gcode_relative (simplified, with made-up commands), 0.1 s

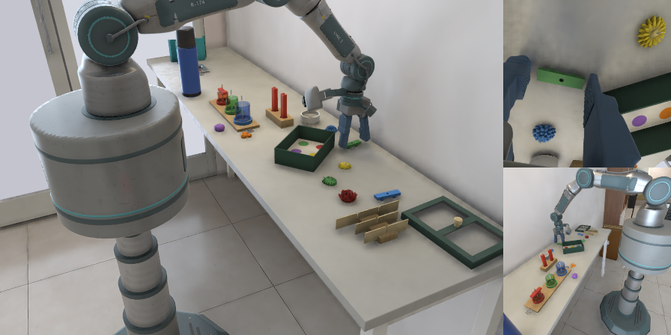R 688 65 24, -10 -2 -99, -98 -17 10, 73. Base. Camera 35 -1042 685, 25 82 -51, 95 -32 -4

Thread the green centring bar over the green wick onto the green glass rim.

G91 G1 X-0.1 Y0.2 Z-0.8
